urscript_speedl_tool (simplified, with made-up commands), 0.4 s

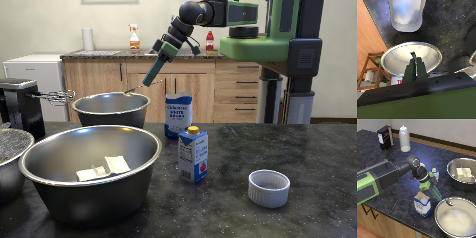R -105 204 960, -56 83 -7, 13 1 -99, 6. Camera 396, 0 33 94, 100 1 0

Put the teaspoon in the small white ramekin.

speedl(in_tool([0.090, 0.201, -0.167, -0.35, -0.40, -0.35]), a=5)
rq_move(254)
